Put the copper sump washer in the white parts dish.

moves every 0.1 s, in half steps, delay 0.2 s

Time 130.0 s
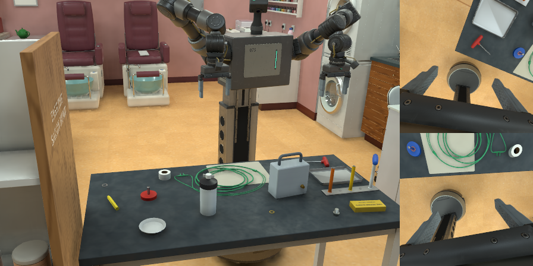C522 R511613643500600500407500464110e465521680 L639613649500600500407500464110e663534707

hold
B500500497
B500500490
B500500479
R498500501 B500500469
B500500459
R496500501 L496500499 B500500450
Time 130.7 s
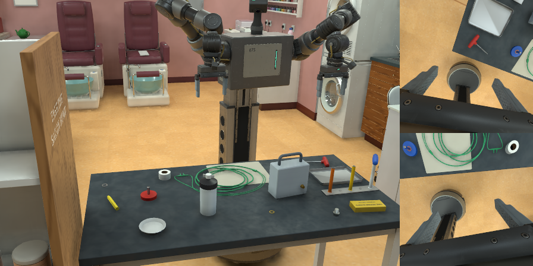C522 R506613645500600500405500468110e462521683 L635613647500600500405500468110e661534704

R496500501 B500500442
L498498501 B500500435
L498498501 B500500430
R499498503 B500500423
B500500421
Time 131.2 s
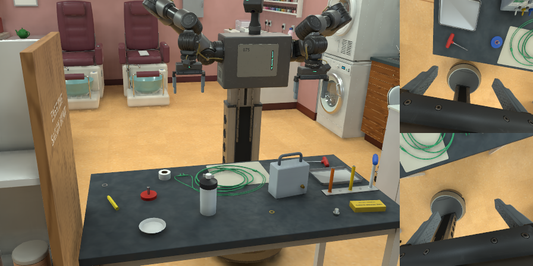C522 R484613657500600500401500485110e446521704 L610613636500600500401500485110e646534687

B500500417
L499500503 B500500417
B500500418
B500500419
B500500422
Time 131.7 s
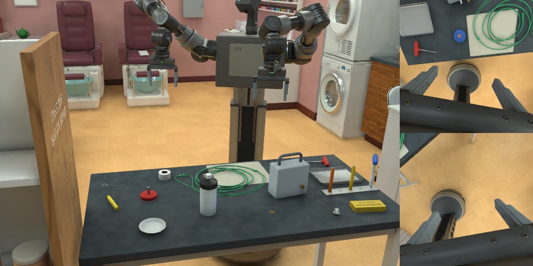C522 R450613690500600500402500517110e431521742 L563613629500600500402500517110e617534668

B500500428
L502498499 B500500433
R502500499 B500500441
B500500449
L504500499 B500500457
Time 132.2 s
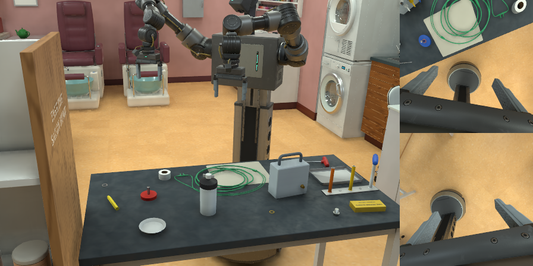C522 R431613724500600500410500543110e427521780 L524613635500600500410500543110e585535658

B500500466
B500500476
R503500497 L504500499 B500500487
R502500495
L503500497
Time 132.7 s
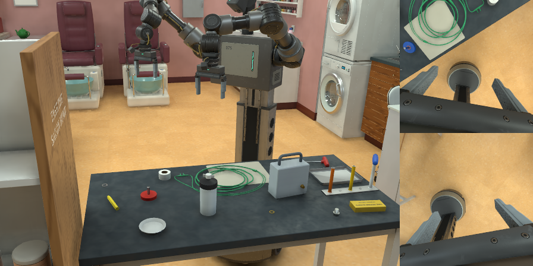C522 R426613742500600500416500555110e429521800 L506613642500600500416500554110e567534656

hold
hold
hold
L515508495500500500460
L535518485500500500460
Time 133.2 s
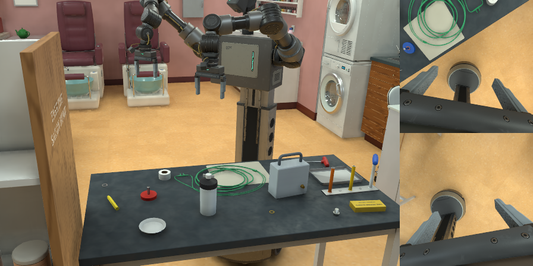C522 R426613741500600500416500555110e429521801 L506613641500600500416500555110e567534656

L555530476500500500460
L568538470500500500460
L577542466500500500460
L584544466500500500460e578518462
L585548466500500500467e577520466
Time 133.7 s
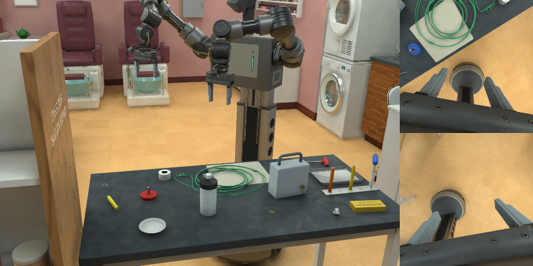C522 R426613741500600500416500555110e429521801 L519620636500600500416500555067e577537649

L587550465e576526469
L587552463e575530471
L585552464e572530475
L583554464e569532478
L582556467e565538481
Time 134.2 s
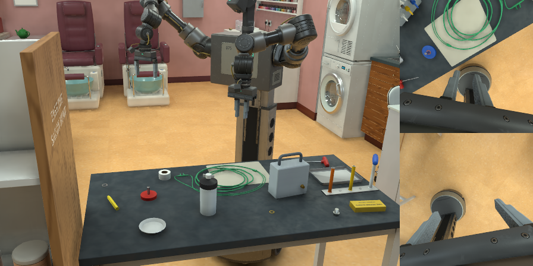C522 R426613741500600500416500555110e429521801 L541633626500600500416500555027e597544640

L580558468500498500500e563538486
L578562468e559542488
L573566468e559556486
L572572468e555562487
L565578473e543558491
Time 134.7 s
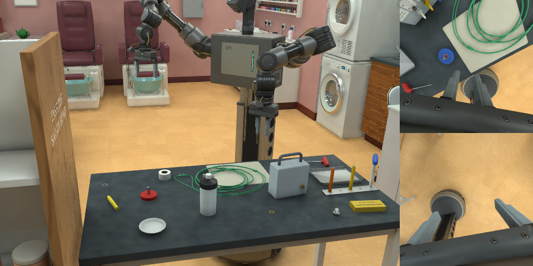C522 R426613741500600500416500555110e429521801 L562649617500600500416500554027e615553635

L555580476e538564493
L541574483e530562494
L526562491
L511544496
L504530499
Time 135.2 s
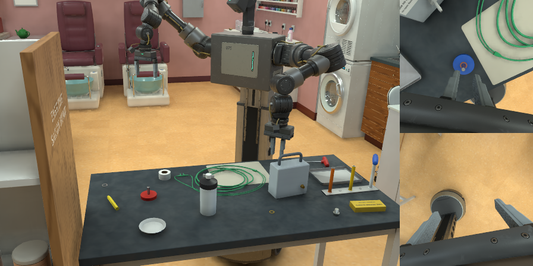C522 R426613741500600500416500555110e429521801 L577669611500600500416500554027e626570633

L499514498
hold
hold
hold
hold
hold
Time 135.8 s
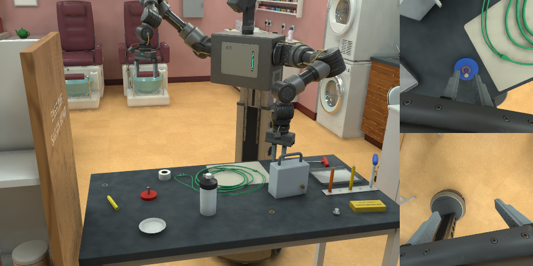C522 R426613741500600500416500555110e429521801 L578674611500600500416500554027e627575632

hold
L498498501
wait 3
L500504500
L501508502
L501510502
L500510500
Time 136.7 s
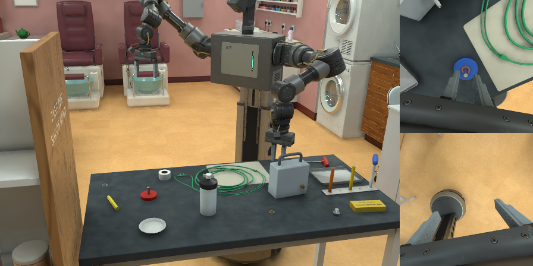C522 R426613741500600500416500555110e429521801 L577674611500600500416500554027e626575632

L502512499
L502512499
L502512499
L500510500
L500510500
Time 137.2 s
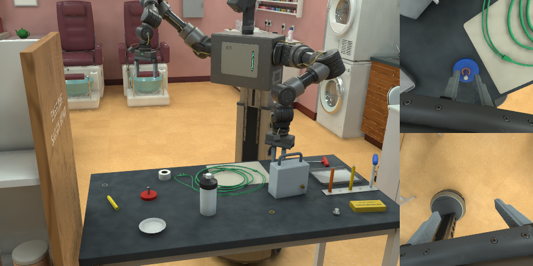C522 R426613741500600500416500555110e429521801 L578677611500600500416500554027e626577632

L500510500
L500512500
L501512502
L501512502
L500510500
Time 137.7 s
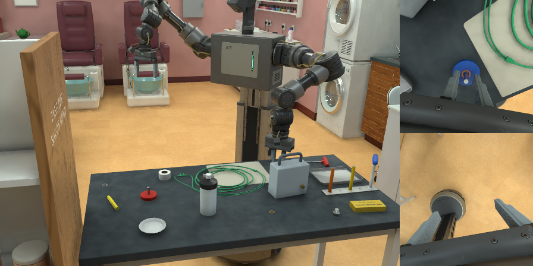C522 R426613741500600500416500555110e429521801 L578680611500600500416500554027e625578632

L500510500
L500512500
L500512500
L500512500
L500500500
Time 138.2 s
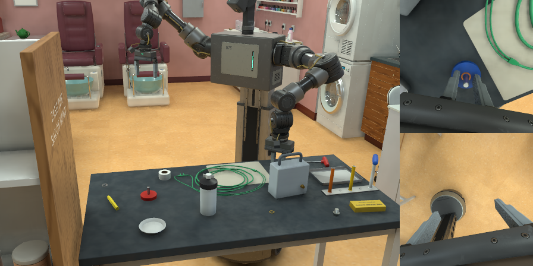C522 R426613741500600500416500555110e429521801 L578683611500600500416500554027e625580631

hold
hold
hold
hold
hold
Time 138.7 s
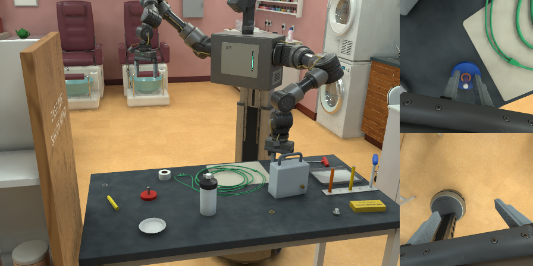C522 R426613741500600500416500555110e429521801 L578684611500600500416500554027e625581631

L500502500
L500504500
L500506500
L500506500500500500497
hold
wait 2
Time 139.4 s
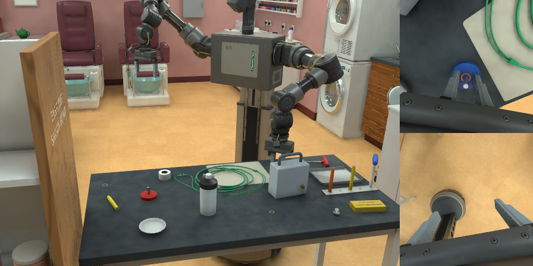C522 R426613741500600500416500555110e429521801 L578684611500600500416500554027e625581631

L500506500500500500497
hold
L502506499500500500497
hold
L501506497500500500497
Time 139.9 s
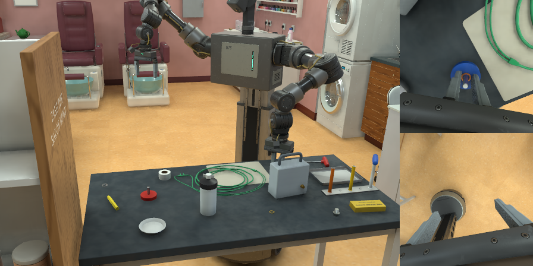C522 R426613741500600500416500555110e429521801 L577684611500600500416500554019e625581631

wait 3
L502500499
L500494500
L500486500
L500476500
L501468502
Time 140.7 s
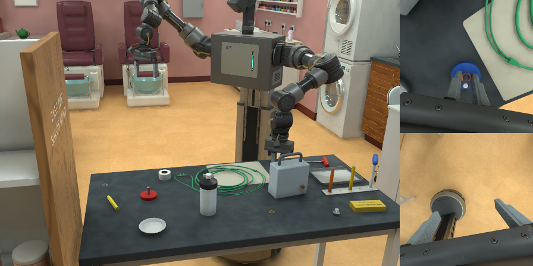C522 R426613741500600500416500555110e429521801 L578683611500600500416500554019e625581631

L499462503
L500454500
L500446500
L500444500
L500446500e504464505
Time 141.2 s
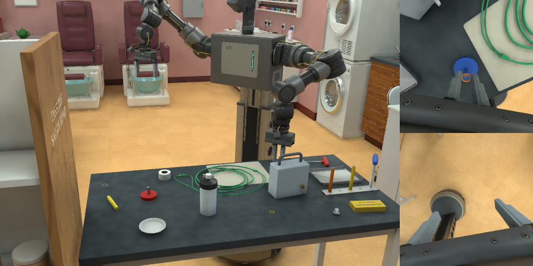C522 R426613741500600500416500555110e429521801 L578674611500600500416500554019e627576632

L501454502
L500462500
L500476500
L499482498
L500490500
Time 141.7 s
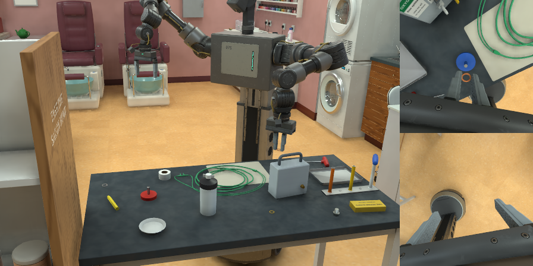C522 R426613741500600500416500555110e429521801 L577661611500600500416500554019e629568633

hold
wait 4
L502502499
hold
hold
hold
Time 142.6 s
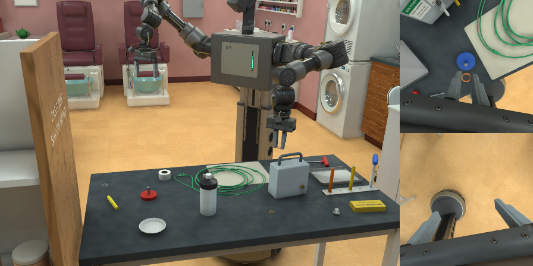C522 R426613741500600500416500555110e429521801 L578659611500600500416500554019e629567634

B502500499
B509500494
B519500488
B530499481
B540499475
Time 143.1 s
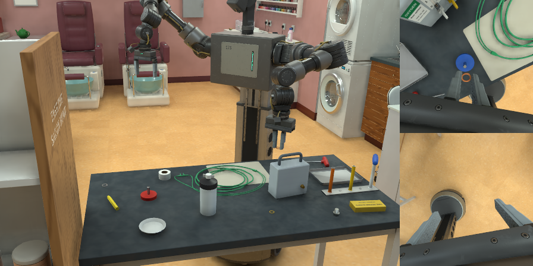C522 R425613741500600500417500556110e428521800 L575659609500600500416500555019e628567632

R494504496 L492502496 B548499470
B556498466
B561498462
L498500501 B565498460
R496502501 B568497458
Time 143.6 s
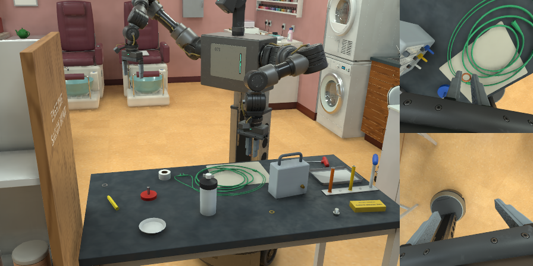C522 R407613736500600500423500564110e418521796 L542659589500600500423500563019e601567609

B569497456
R499500503 B570497457
L498500501 B568497459
B565497460
B560498464
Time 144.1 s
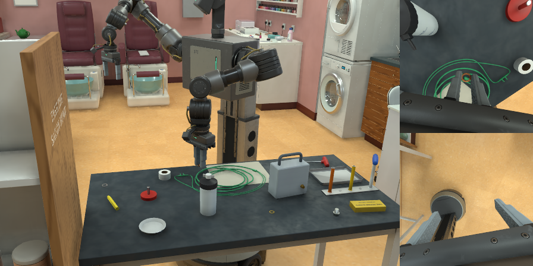C522 R381613733500600500434500575110e402521790 L491659566500600500434500575019e552567577

B552498469
B543499473
B535499478
L508496504 B526499484
R504498501 L507498502 B516499490
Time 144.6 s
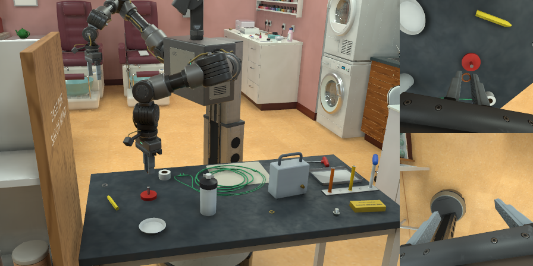C522 R360613733500600500444500583110e387521787 L449660554500600500443500582019e508567556

R504498499
L504498501
hold
hold
hold
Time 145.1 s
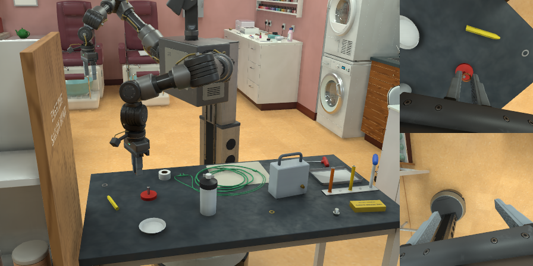C522 R356613733500600500446500584110e383521786 L441660552500600500445500583019e498567552

hold
hold
hold
L504500494 B500500500
L505502485
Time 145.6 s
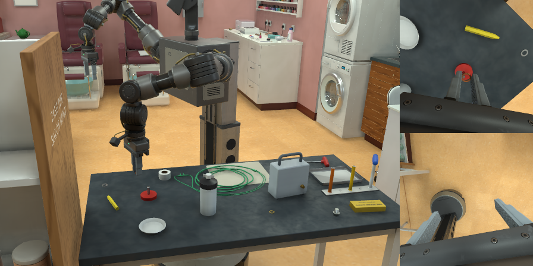C522 R356613733500600500446500584110e383521786 L441659553500600500445500584019e498567552

L510506475
L513508466
L517510458
L518510454
L519510453
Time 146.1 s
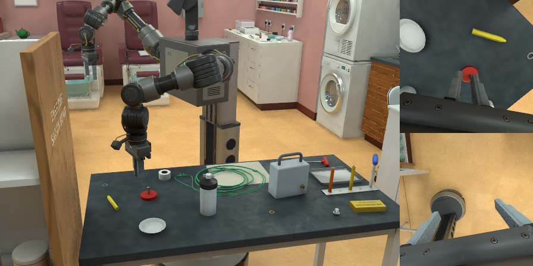C522 R356613733500600500446500584110e383521786 L443660548500600500445500584019e499568551

L519510453
L519510451
L519510451
L519510453e502502499
L519510453
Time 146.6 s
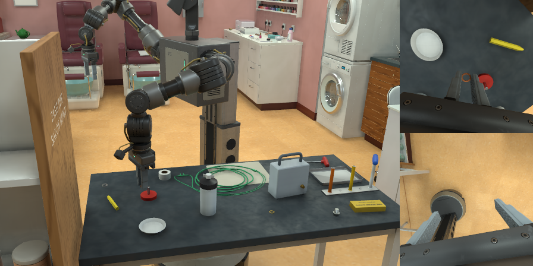C522 R356613733500600500446500584110e383521786 L448663535500600500445500584019e502570550

L517508452
L519512451
L519514453e499520498
L518518455e497522499
L518522455e489526500
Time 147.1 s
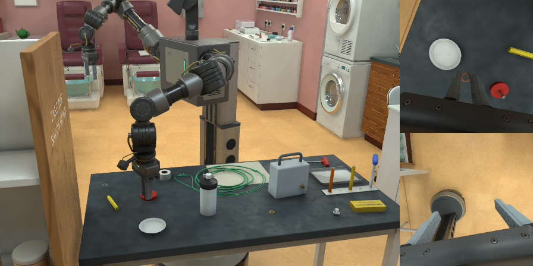C522 R356613733500600500446500584110e383521786 L453666521500600500445500584019e502572550

L515526459e482524502
L513534466e484532502
L513540470e485538499
L509540478
L505538485
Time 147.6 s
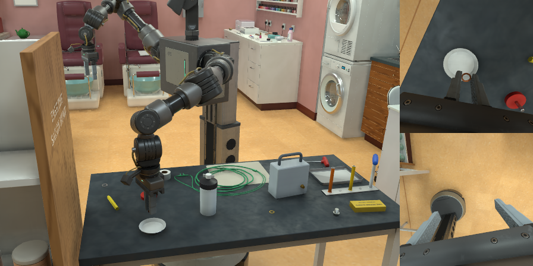C522 R356613733500600500446500584110e383521786 L457673511500600500445500584019e499579550

L502530493
L501520497
L500510500
hold
hold
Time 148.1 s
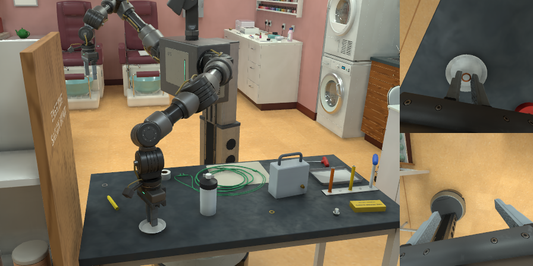C522 R356613733500600500446500584110e383521786 L459682508500600500445500584019e495586551

hold
L500502500
L500506500
L500510500
L500512500
L500512500
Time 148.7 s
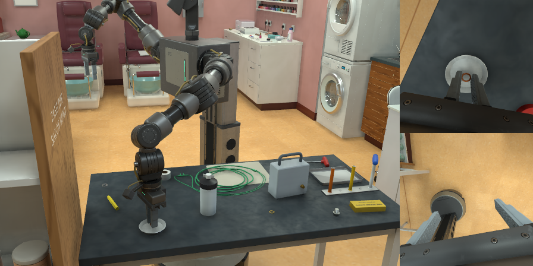C522 R356613733500600500446500584110e383521786 L459682508500600500445500584019e495587551

L501510502
L501510502
L500512500
L498512501
L500500500
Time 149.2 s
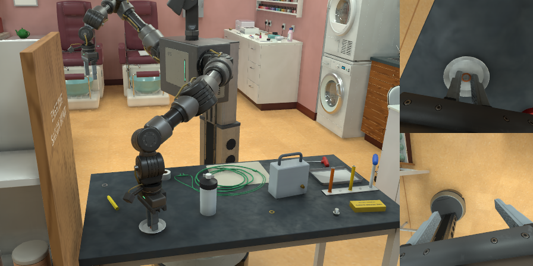C522 R356613733500600500446500584110e383521786 L459686508500600500445500584019e495589551

hold
hold
hold
hold
hold
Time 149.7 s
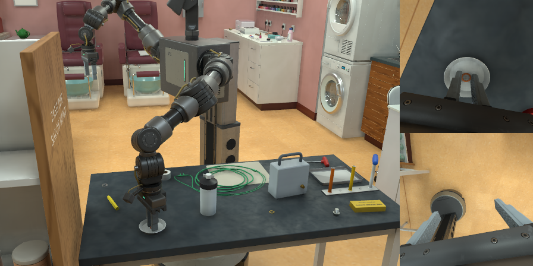C522 R356613733500600500446500584110e383521786 L459686508500600500445500584019e495589551

L498500501500500500507
hold
hold
hold
hold
L500488500
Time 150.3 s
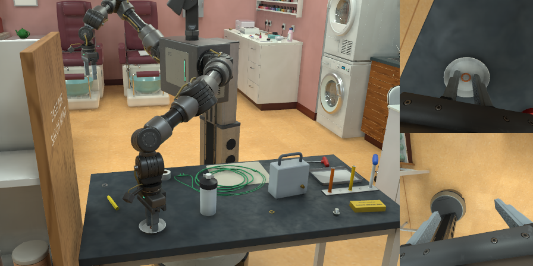C522 R356613733500600500446500584110e383521786 L459686508500600500445500584026e494589551

L500470500500500500534
L502448499
L502430499
L500418500
L500414500
